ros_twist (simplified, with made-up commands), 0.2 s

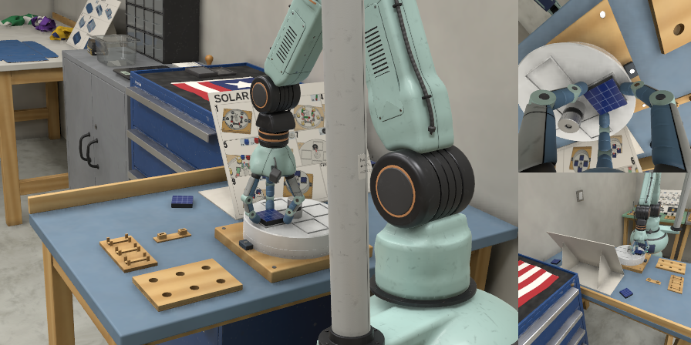R 347 -21 89, -1 -2 -100, 92 40 -1, 56, tips 0 -37 147, 30 17 146, -32 18 147. Base. Camera -664 842 655, 73 -60 -34, -62 -78 4

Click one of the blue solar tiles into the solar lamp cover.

twist: {linear: {x: -0.006, y: -0.003, z: 0.031}, angular: {x: 0.04, y: -0.01, z: 0.00}}
gripper: {position: 0.057}
thumb: {thumb_x: 0.000, thumb_y: 0.000, thumb_z: 0.000}
index: {index_x: 0.000, index_y: 0.000, index_z: 0.000}
middle: {middle_x: 0.000, middle_y: 0.000, middle_z: 0.000}
cmd_vel: {linear: {x: 0.000, y: 0.000}, angular: {z: 0.00}}
